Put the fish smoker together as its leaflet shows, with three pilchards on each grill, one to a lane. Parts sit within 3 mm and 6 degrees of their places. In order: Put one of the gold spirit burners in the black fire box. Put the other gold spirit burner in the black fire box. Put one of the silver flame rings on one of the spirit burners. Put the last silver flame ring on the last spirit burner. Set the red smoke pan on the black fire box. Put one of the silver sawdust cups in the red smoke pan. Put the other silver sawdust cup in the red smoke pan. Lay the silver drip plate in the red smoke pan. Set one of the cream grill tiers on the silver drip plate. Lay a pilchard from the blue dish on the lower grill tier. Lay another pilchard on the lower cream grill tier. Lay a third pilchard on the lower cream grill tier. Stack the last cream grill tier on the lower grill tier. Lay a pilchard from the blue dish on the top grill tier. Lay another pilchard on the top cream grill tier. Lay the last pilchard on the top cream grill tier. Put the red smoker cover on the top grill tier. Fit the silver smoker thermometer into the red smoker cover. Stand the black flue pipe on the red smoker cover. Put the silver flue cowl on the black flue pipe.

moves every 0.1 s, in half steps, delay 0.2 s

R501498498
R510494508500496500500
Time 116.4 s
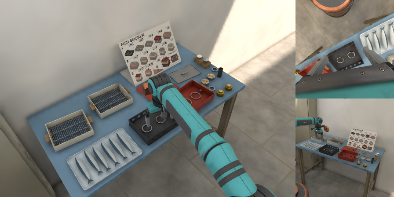C545 R504728437500600500407500462110

R524486521500490500500
R550486545500482500500
R576490572500472500460
R597500592500466500460
R610512603500460500460
R615522607500460500475
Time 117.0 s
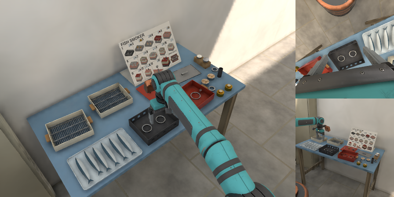C545 R510727442500600500410500456109

R615528607502458501500
R615532607503458499500
R614534609503458499500
R614536609501458498500
R614540609501458498500
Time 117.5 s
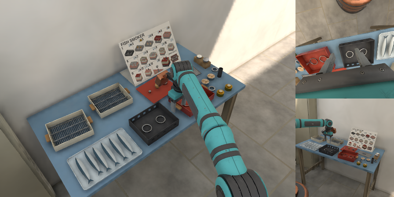C545 R528730460499600499423499436062

R613540606501460498500
R613542606501460498500
R611542606501460498500
R611546606500458500500
R611546606500458500500
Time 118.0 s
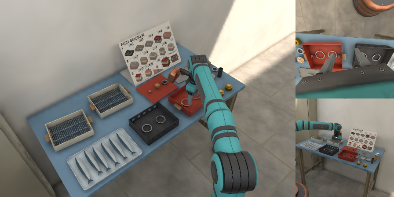C545 R551738482500600500445500416062

R612548604500458500500
R610550603503460499500
R610552603503460499500
R608554602503460499500
R608556602501458498500
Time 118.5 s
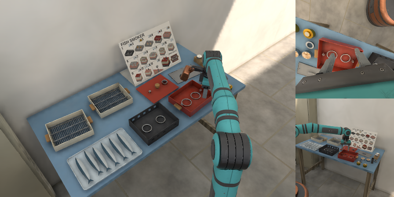C545 R572748502499600499470499405062

R604558601501458498500
R601562598501460498500
R592562588500464500500
R578560573500468500500
R557552554500474500500
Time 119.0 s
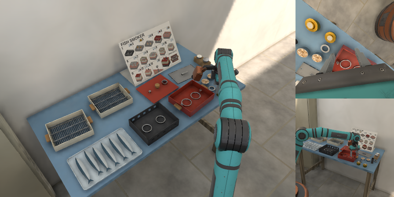C545 R593759522500600500497500400062

R537540532503482499500
R517526517
hold
R502502501
hold
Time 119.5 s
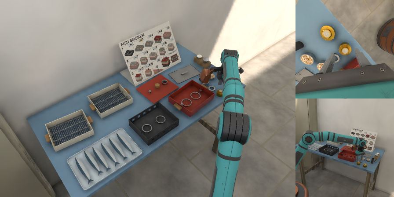C545 R604769532500600500513500401062

R501498498500500500500
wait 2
R497504497
R496514494
R492530493
R492544493
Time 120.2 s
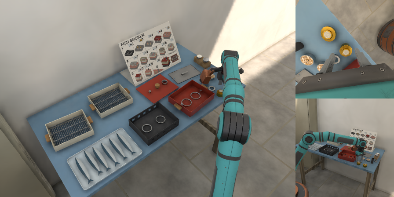C545 R604769533500600500513500401062

R494546494
R495538496
R497524497
hold
R499502497
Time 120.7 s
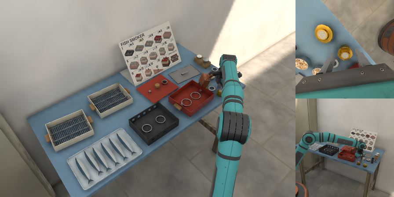C545 R603777532500600500513500401062

R501498498500500500460
R501498498500500500460
R501496498500500500460
R499496497500500500460
R499496497500500500490
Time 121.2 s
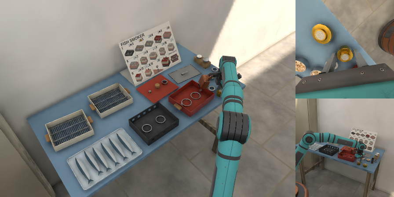C545 R603779532500600500513500401045

R499496497500500500490
R499496497500500500490
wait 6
R499494497
R498494495
hold
hold
R499494497
hold
hold
R499474497
R497452497
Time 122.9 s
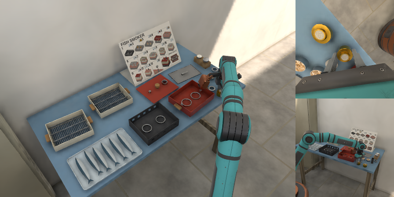C545 R603778532500600500513500401044

R490416492
R476394485
R448396469
R418412450
R392438434
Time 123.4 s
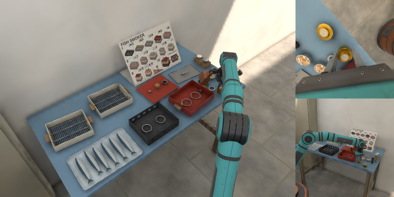C545 R602769531500600500513500401044

R378456427
R371468422
R369474421
R367480421
R367482421
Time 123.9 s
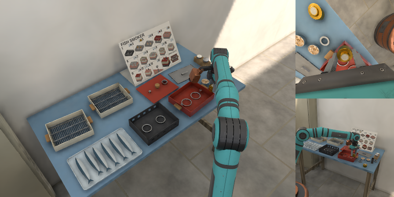C545 R584757521500600500513500401044

R365486420
R368488419
R366490418
R368492419
R365492420
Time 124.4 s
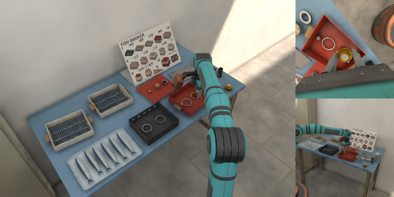C545 R561755508500600500513500401044

R367494421
R365498420
R367498421
R365502420
R368502419
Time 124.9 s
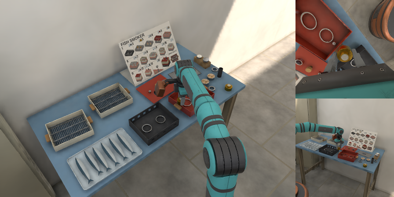C545 R534754492500600500513500401044

R368506419
R367510421
R371514422
R378518427
R393524436
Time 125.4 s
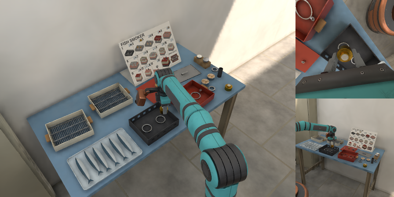C545 R509755477500600500513500401044

R413528448
R441528464
R464522476
R483512488
R494504494
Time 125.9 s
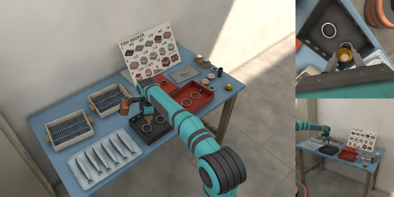C545 R489760466500600500513500401044

R499500497
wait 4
R503498499
R503500499
hold
R503498499
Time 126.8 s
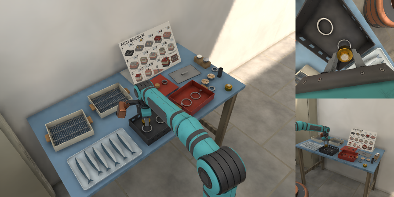C545 R487762465500600500513500401044

hold
hold
R502508501
R502522501
R504544501
R502560501
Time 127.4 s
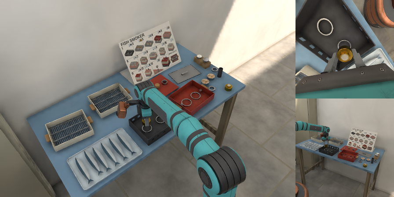C545 R487763465500600500513500401044

R503562499
R503556499
R503540499
R501526498
R501514498
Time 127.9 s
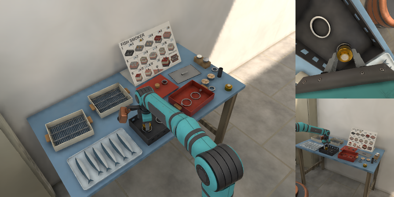C545 R487773465500600500513500401044

hold
hold
hold
hold
R501498498500498500512
hold
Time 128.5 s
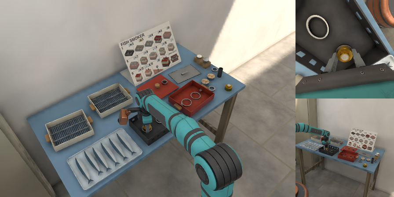C545 R487776465500600500513500401044

hold
R501498498500500500500
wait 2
R504476501
R509454503
R530432517500502500500
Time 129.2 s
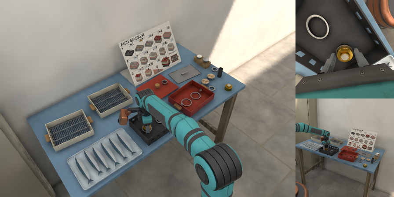C545 R487776465500600500514500401056

R557424531500504500500
R587432552500506500500
R611448565500508500506
R624464574
R630474576500508500500
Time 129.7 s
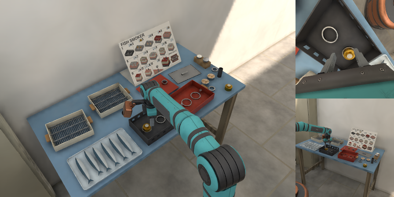C545 R495765470500600500512500401056

R633480579501508498500
R634484578501508498500
R635486580503508499500
R633490579503508499500
R633490579503508499500
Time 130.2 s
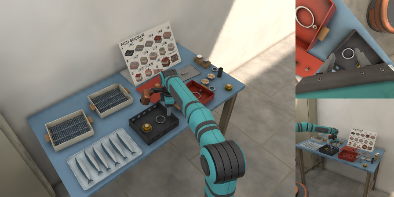C545 R519761485499600499507499400062

R634492578501506498500
R633494579501506498500
R634496578501508498500
R633498579501508498500
R633498579501508498500
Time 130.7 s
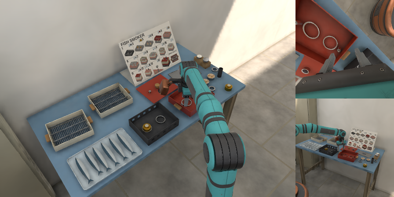C545 R545759500499600500503500400062

R633500579501508498500
R634500578501508498500
R632502577501508498500
R632504577501508498500
R631506579
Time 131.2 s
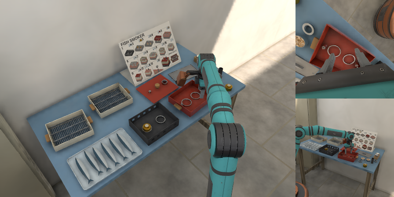C545 R570760515499600500497500400062

R631506579501506498500
R631510579503508499500
R632512577503508499500
R630516576502508501500
R623520572500506500500
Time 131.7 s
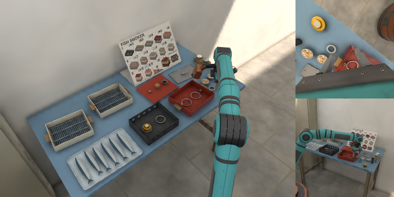C545 R594761530500600500493500400062

R607526562500506500500
R588528551501506498500
R560526534
R538520520
R518512509
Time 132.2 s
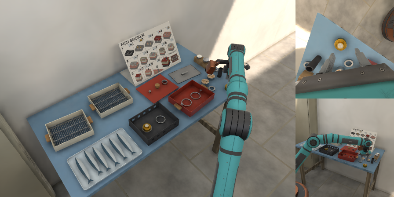C545 R616766542499600500488500401062

hold
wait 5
R497496497
hold
hold
R497508497
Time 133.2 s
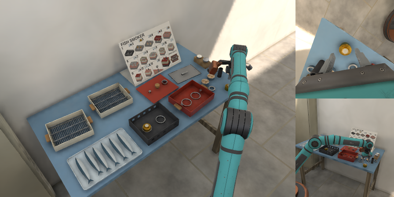C545 R619769544500600500488500401062

R497522497
R497540497
R497550497
R497546497
R497534497
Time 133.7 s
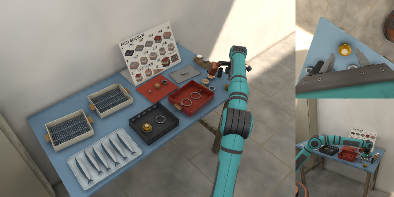C545 R619770544500600500488500401062

R499518497
hold
hold
R499498497500500500460
R499498497500500500460
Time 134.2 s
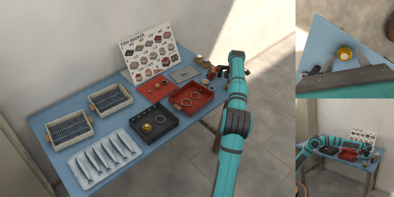C545 R619778544500600500488500401062

R499496497500500500460
R499496497500500500490
R499496497500500500490
R499496497500500500490
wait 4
R495476496
R486454491
R465426479
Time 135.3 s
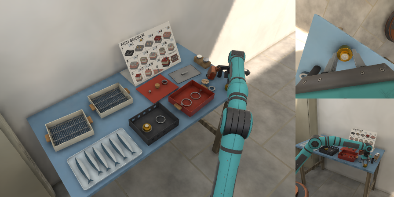C545 R619778544500600500488500401045

R441410464
R414410448
R393420436
R381436430
R374448425
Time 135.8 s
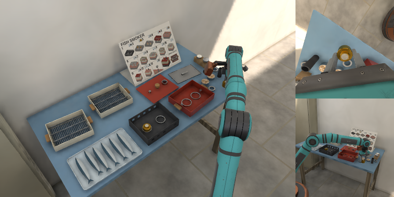C545 R610766539500600500488500401045

R370460424
R369466421
R367472421
R367476421
R367480421
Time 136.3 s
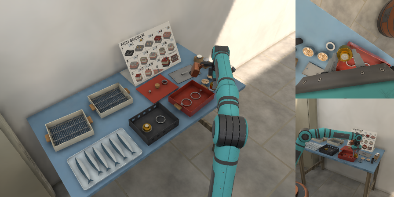C545 R586757526500600500488500401045

R365482420
R365486420
R365488420
R365492420
R365496420
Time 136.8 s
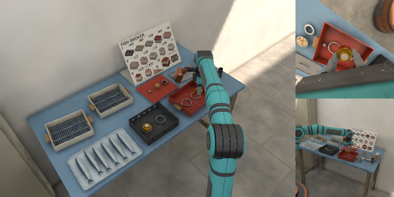C545 R561754512500600500488500401045

R365500420
R365502420
R367506421
R367508421
R371514422
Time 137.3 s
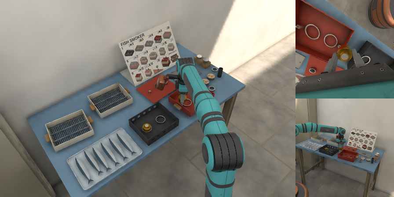C545 R538754499500600500488500401045

R376520426
R391526436
R413530448
R439528463
R464524476
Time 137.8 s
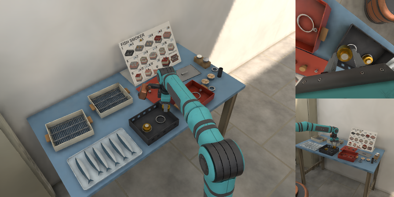C545 R513758484501600500488500401045

hold
hold
hold
R499498497
hold
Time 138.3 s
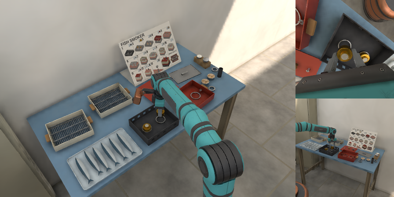C545 R506762481500600500488500401045

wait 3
R503498499
hold
hold
R503508499
R501522498
R501544498
R500560500
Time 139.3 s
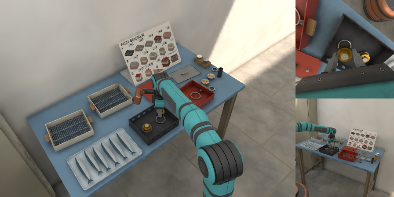C545 R506763481500600500488500401045

R501562498
R501556498
R501540498
R501526498
R501514498
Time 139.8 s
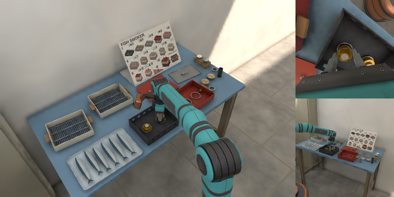C545 R507773481500600500488500401045

hold
hold
hold
hold
R501500498500500500511
hold
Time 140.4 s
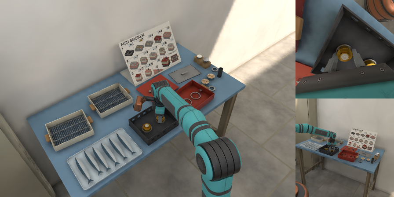C545 R507776481500600500488500401045

hold
hold
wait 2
R501476498
R502452501
R512420508
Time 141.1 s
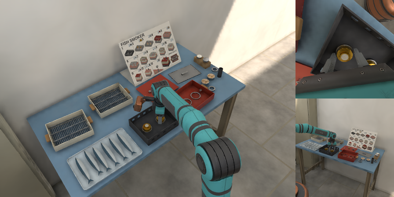C545 R507777481500600500488500401056

R529402521
R557408542
R584426562
R606452578
R616470586
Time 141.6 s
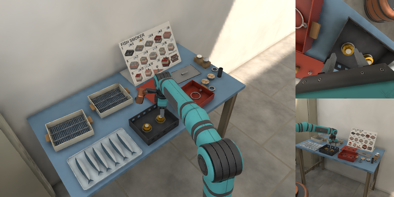C545 R510764483500600500488500401056

R621482588
R623488589
R623492589
R623494591
R623498591
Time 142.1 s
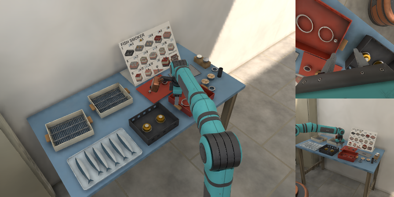C545 R533758500499600500488500401056

R623500591
R623506591
R623508591
R623510589
R621514588
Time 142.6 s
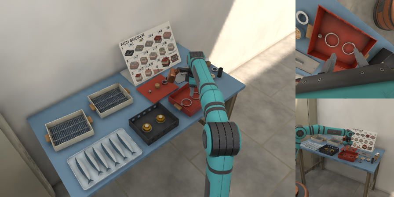C545 R556758518499600500488500401056

R621518588
R620522587
R614532585
R604540578
R581552559
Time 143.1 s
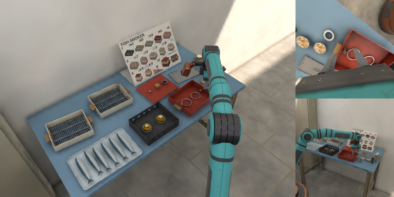C545 R577761533499600500488500401056

R554558538
R529552519
R512538508
R504522501
hold
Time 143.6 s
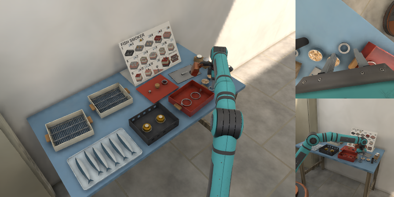C545 R592771544500600500488500401056

hold
R499498497
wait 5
R499496497
hold
hold
R499504497
R497514497
R497530497
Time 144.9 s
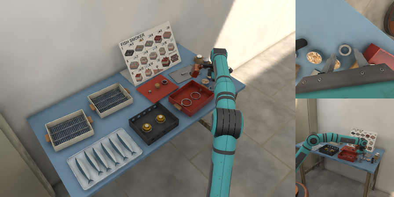C545 R592774545500600500488500401056

R499538497
R499534497
R499524497
R499512497
hold
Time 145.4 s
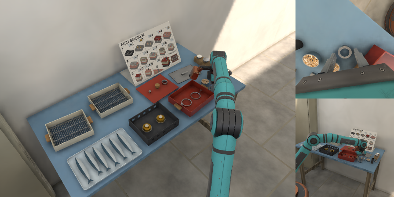C545 R592779545500600500488500401056

hold
R499498497500502500460
R499498497500502500460
R499496497500502500460
R499496497502500501490
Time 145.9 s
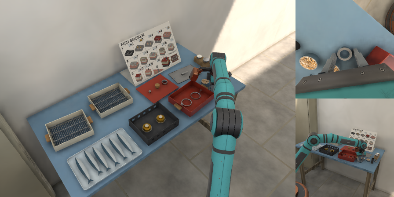C545 R592781544500600500488500401043

R501496498502500501490
R501496498500500500490
R501498498500500500500
hold
hold
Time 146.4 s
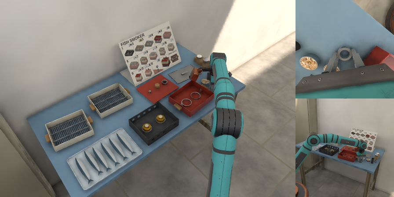C545 R592781544500600500487500401042

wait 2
R498474499
R497448497
R487410489
R473388475
R442394454
R414414433
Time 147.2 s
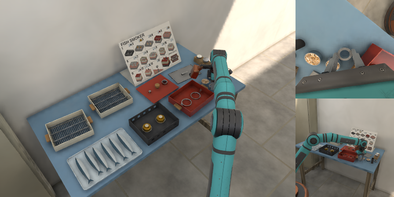C545 R591774544500600500487500401042

R390440416
R379458406
R374470402
R372476399
R371480399
